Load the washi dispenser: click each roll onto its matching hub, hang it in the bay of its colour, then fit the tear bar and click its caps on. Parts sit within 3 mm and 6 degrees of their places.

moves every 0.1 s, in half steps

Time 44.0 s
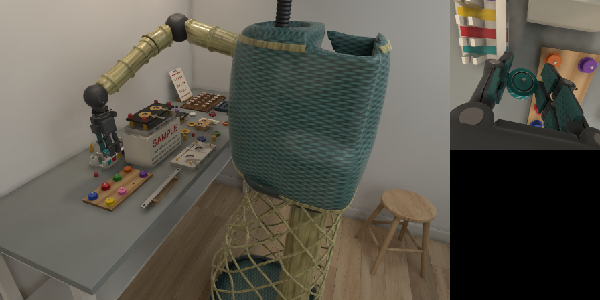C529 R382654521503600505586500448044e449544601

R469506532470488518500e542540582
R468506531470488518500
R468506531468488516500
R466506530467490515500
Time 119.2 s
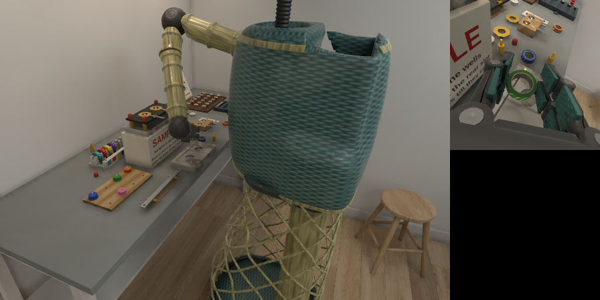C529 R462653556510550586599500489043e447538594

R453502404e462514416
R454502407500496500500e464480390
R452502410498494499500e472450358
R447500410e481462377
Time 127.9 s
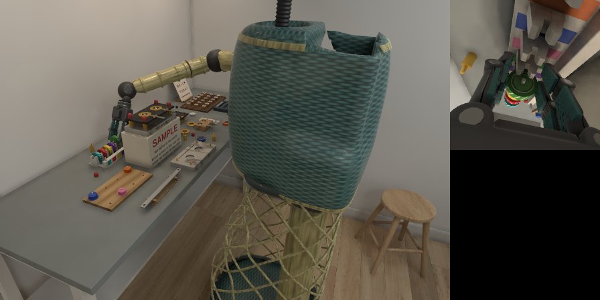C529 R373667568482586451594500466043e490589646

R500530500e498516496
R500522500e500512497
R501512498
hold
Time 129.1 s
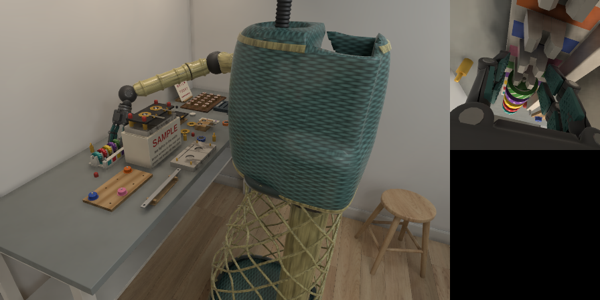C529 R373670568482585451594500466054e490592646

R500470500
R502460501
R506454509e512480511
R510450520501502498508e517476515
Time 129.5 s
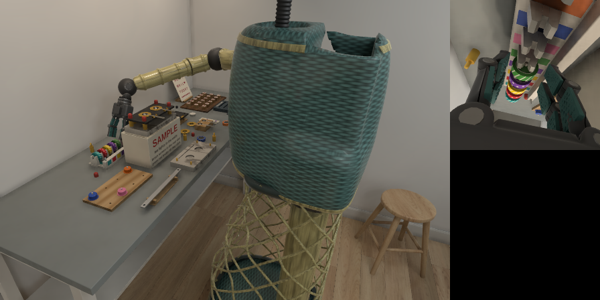C529 R374661570482586452594500466054e492587648

R515462531507508498500e520472517
R520478537511516495500
R522492541515520493500
R521496540516522492500
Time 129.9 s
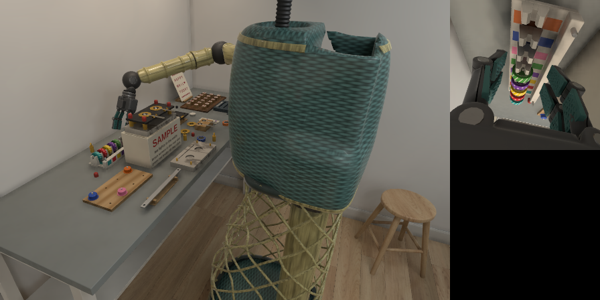C529 R379657578480590462589500454062e496580651

R521498543517526490500e515470511
R523498546518528489500
R523498546519528487500
R523500546518528486500
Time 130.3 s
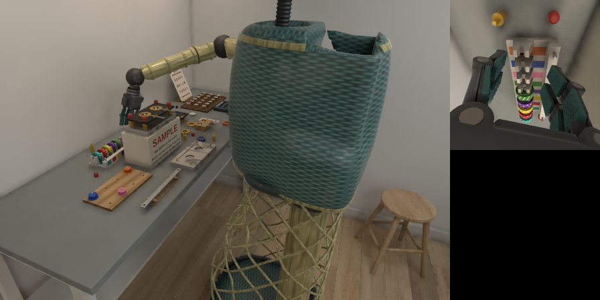C529 R384657589482596478577500437062e499573653

R521500545516528485500e503476502
R522500548516526485500
R523502549515526483500
R524504552515526483500
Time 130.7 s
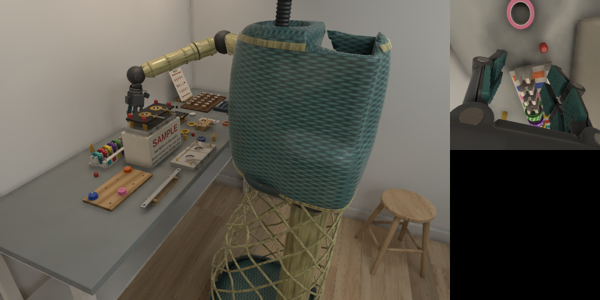C529 R389657600490599492563500422062e500567654

R524508552513522485500e502494501
R526516553509518487500
R523518549505514489500
R518518540505510494500
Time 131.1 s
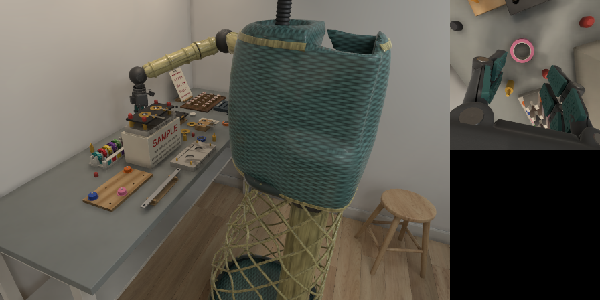C529 R394660611499600499552500415062e502566655

R513514527504506495500
R508510516
R504504508
hold
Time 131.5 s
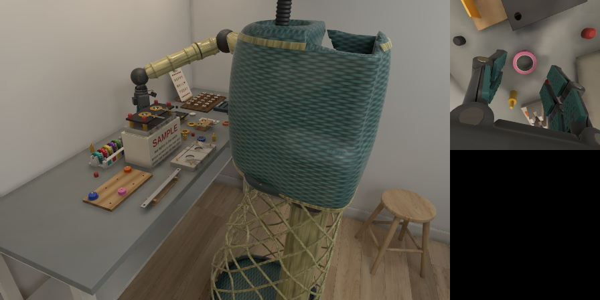C529 R396662614500600500551500414062e503566655

R500500500
hold
R501502498
R501518498
R498534499
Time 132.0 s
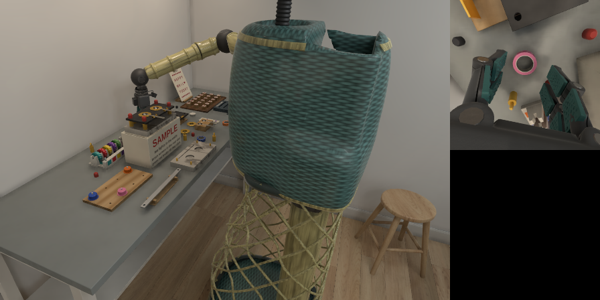C529 R396664614500600500551500414062e503567655

R498550499
R498556496
R501546496e495528496
R500530497e497522498
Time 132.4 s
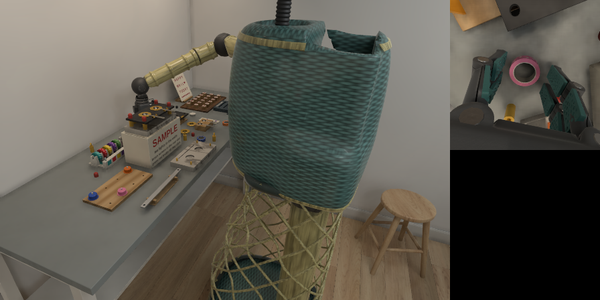C529 R395675614500600500551500414062e500572654

R500516500e498510499
Re500502500
hold
R500498500500500500469
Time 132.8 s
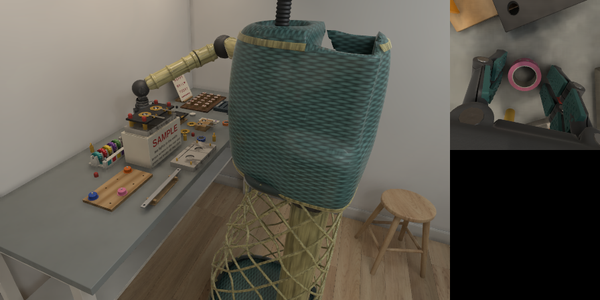C529 R395677614500600500551500414062e500573654

hold
hold
hold
hold
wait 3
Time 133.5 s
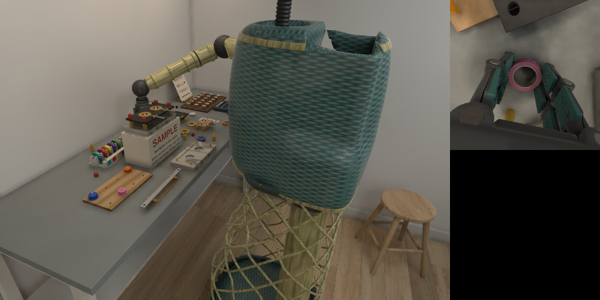C529 R395677614500600500551500414042e500573654

R501492498
R501482498
R499468492
R497454483e502484501
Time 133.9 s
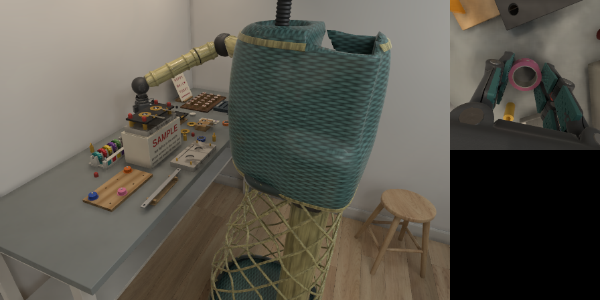C529 R395672613500600500551500414042e500571654

R492442470501502498500e491476496
R487438456e481472491
R480440439502502497500e467472481
R475446425502504497500e457472474
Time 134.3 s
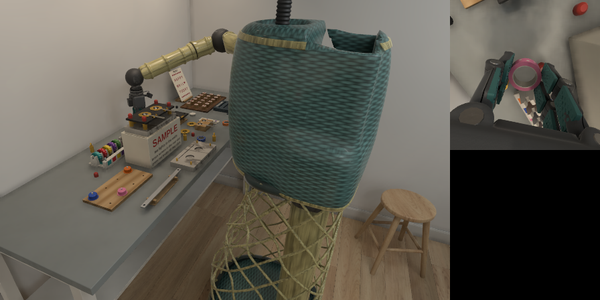C529 R392659602501600501549500413042e497565652

R471454414502504497500e446476466
R468460412e444478462
R467470406501502496500e436486456
R466476404501504496500e435490450
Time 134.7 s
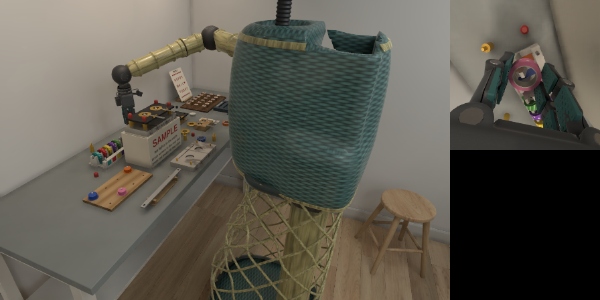C529 R385651582504600502547500412042e484561644

R465480402501504498500e436492448
R467484402501502498500e435496443
R469480400501502498500e436488438
R473488398501504498500e442500440
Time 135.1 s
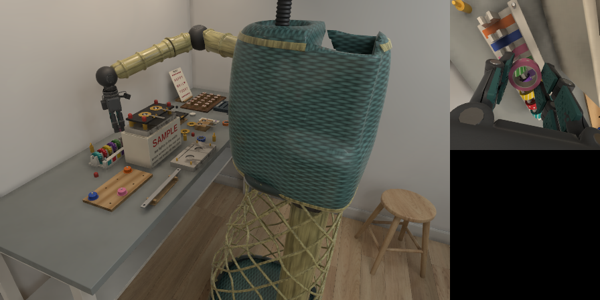C529 R378648561506600503545500411042e469559631

R475484398501504498500e446498441
R485488398500504497500e449498441
R494490396e452496440
R501494397500502500500e456496441
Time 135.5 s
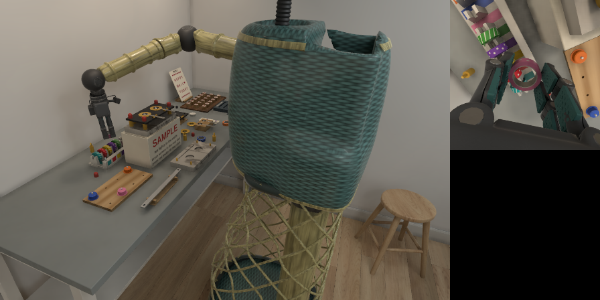C529 R375645538507600504543500410042e458558618

R513500398500504500500e463502449
R523506400e467504451
R531512404499504502500e473502458
R538518404498504503500e477510464
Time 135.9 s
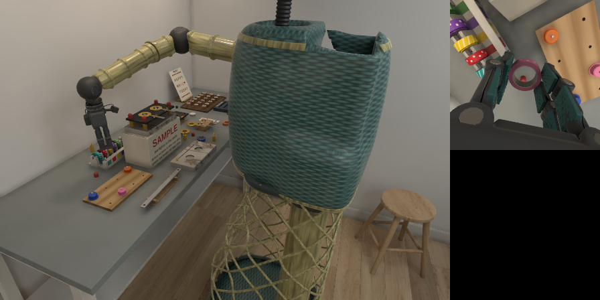C529 R380647516507600503540500408042e450558607

R541522406498504503500e479514465
R544526409498502503500e478514462
R548528411498502503500e478512459
R549528412496504505500e477514456
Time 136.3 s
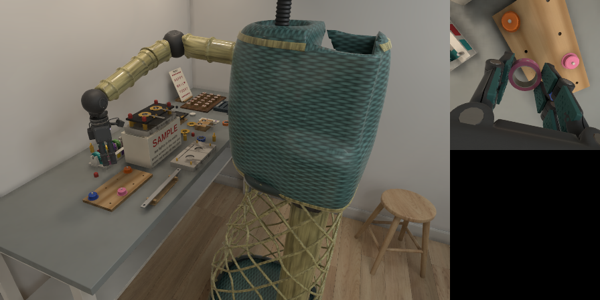C529 R390653496504600502538500407042e445561598

R547528418496504505500e479518457
R544528423496504505500e481520459
R537524435e484514464
R529520450499502502500e484512468
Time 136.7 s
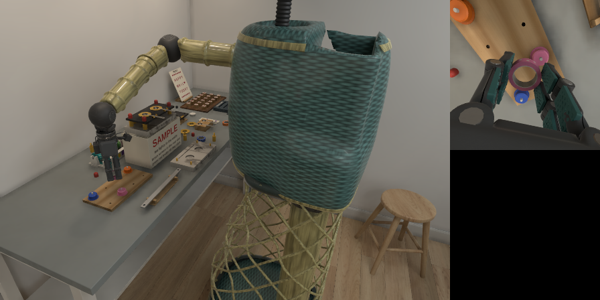C529 R399659481501600500535500406042e441564589

R521514464499502502500
R511508478
R507504490
hold
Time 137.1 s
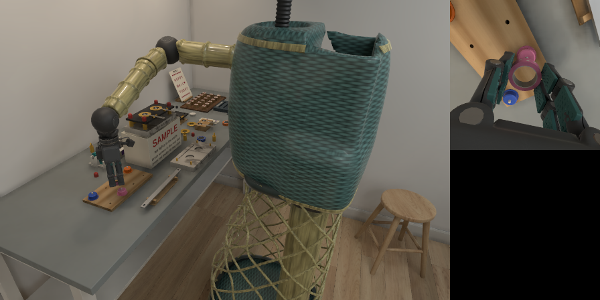C529 R401660476500600500535500406042e439566585

hold
hold
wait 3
R499500502
hold
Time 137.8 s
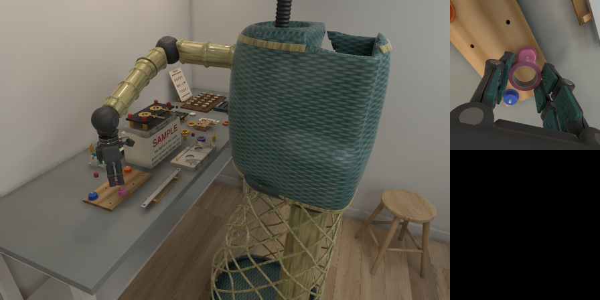C529 R401660477500600500535500406042e439565586

R500500500
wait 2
R509516501
R516534505
R514540505e500522503
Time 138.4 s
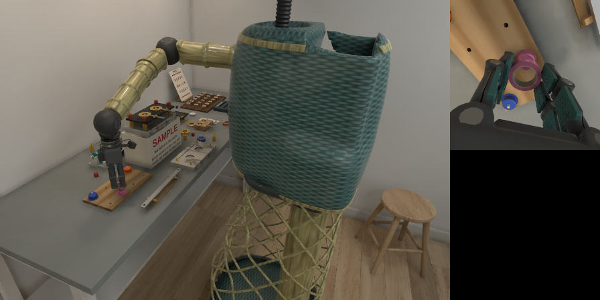C529 R403664477500600500535500406042e439567586

R509536504
R504532501
R501526498e500520497
R501526498
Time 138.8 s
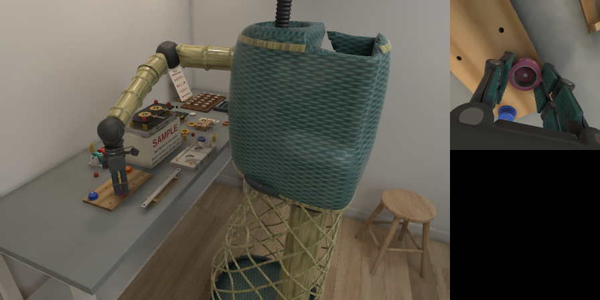C529 R404671477500600500535500406042e439571586

R500526500
R499524502
R499528502
R499530502
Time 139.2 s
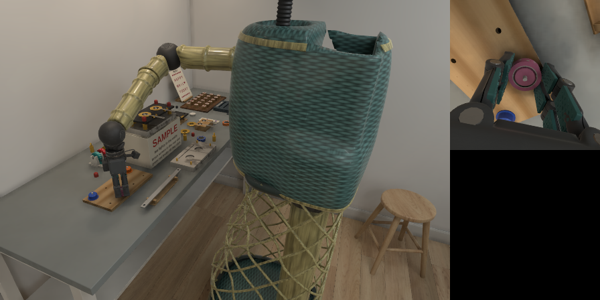C529 R404673477500600500535500406042e439572585

hold
hold
hold
R500512500e500510500
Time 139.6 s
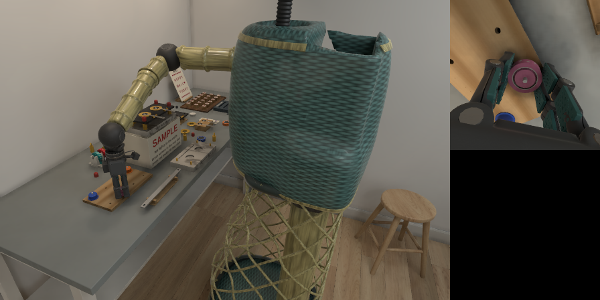C529 R404674477501600500535500406042e439573585

R500504500502500501512e500506500
hold
hold
hold
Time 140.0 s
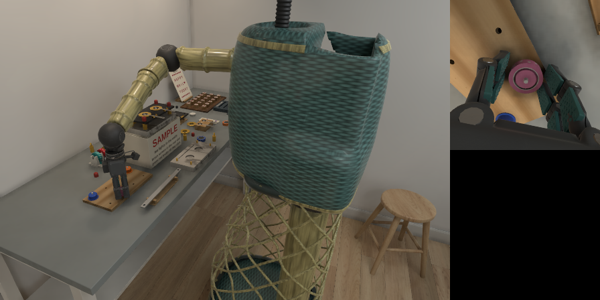C529 R404675477500600500535500406054e439574585

R501500498500500500500
R501500498500500497500
R500498500502500494500
R500496500507500488500
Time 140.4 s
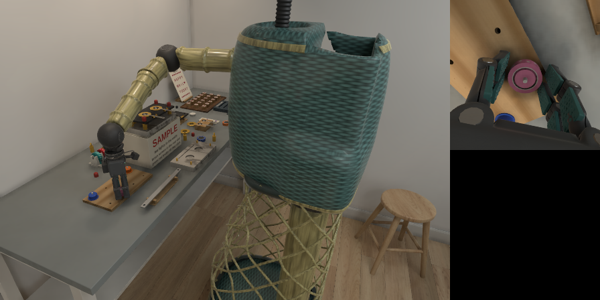C529 R404675477502600501535500406054e439574584

R501494498507500483500
R500494500509500477500
R500494500511500471500e488514462
R500492500514500468500
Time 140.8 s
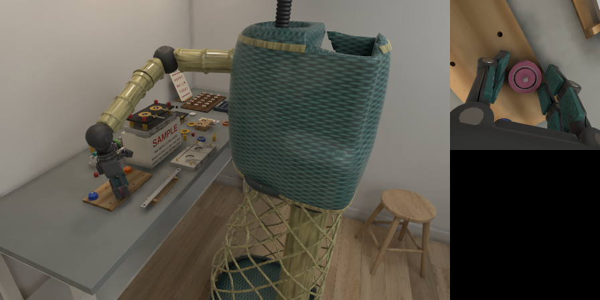C529 R404673477519598507535500406054e437575578

R500492500514500468500
R498492499512500467500e490524453
R500494497513500465500e490530449
R498496499515500466500
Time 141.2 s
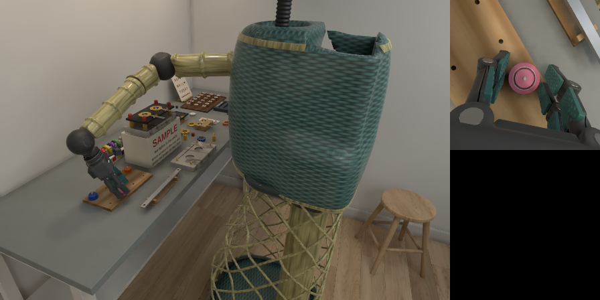C529 R404671477544589516535500406054e434580568

R498496499514500468500
R498494499514500468500
R498496499513500465500
R498496499512500467500
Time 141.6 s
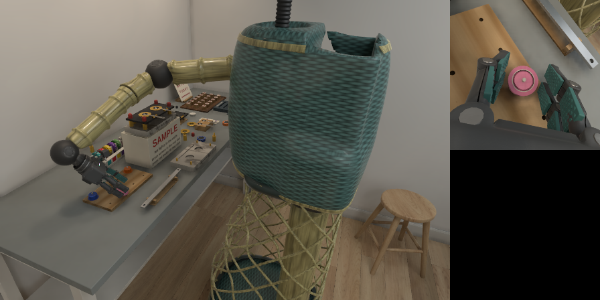C529 R403670477565572524535500406054e432585555

R498498499511500471500
R498498499510500475500e498508444
R500498497510500480500
R498498499507500488500e499498464
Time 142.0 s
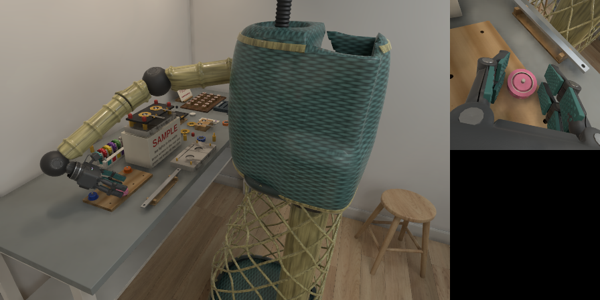C529 R403669477578556528534500406054e432589543

R500502500503498492500e499492474
hold
R502500501501500498500
R502500501
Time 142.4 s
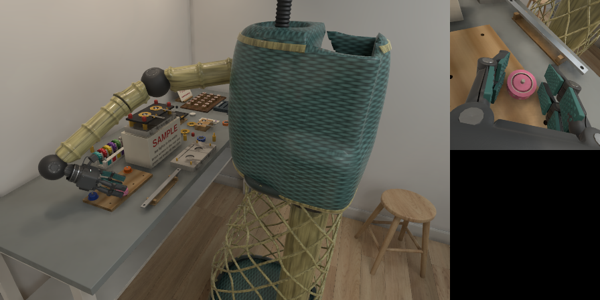C529 R403670477580553530535500406054e432588540

hold
hold
R501502498
R501506498500500500477
hold
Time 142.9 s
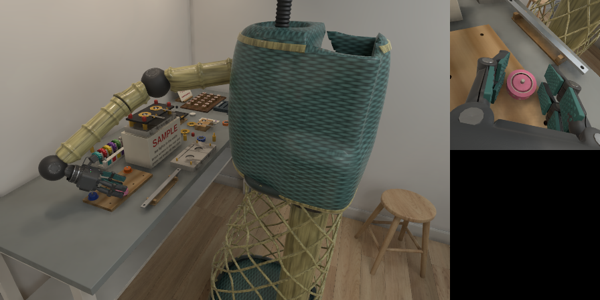C529 R403670477580553530535500406052e432588540

hold
hold
hold
hold
R500494500
